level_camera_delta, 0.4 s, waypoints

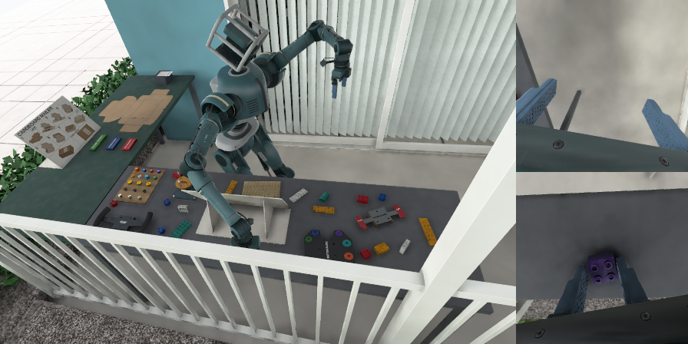R -180 1106 604, 0 100 1, 100 0 -2, 37. L 300 790 1293, -1 100 -2, 54 2 84, 110. Base. Camera 1129, -9 71 70, 99 13 0

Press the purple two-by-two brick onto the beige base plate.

R501505500500499500499 L500500500 B500500500
